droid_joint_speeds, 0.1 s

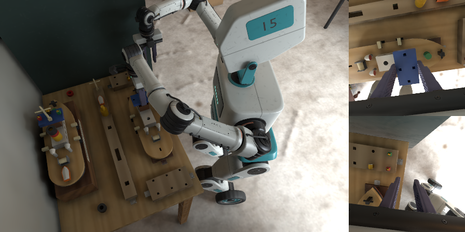R joints 128 57 -113 102 -69 96 -69, 436 -308 138, 0 0 -100, -93 -36 0, 35. L joints 118 -2 -101 63 -59 93 -96, 469 -52 163, -1 0 -100, 34 -94 -1, 53. Torso joints 229. Base. Camera 346 599 1011, -2 -54 -84, -100 4 0

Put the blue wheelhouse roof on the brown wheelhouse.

[0.00, 0.00, 0.00, 0.00, 0.00, 0.00, 0.00, 0.73, -0.03, 0.00, -0.01, 0.05, -0.02, -0.05, 0.04, 0.66, 0.000, 0.000, 0.000, 0.00]
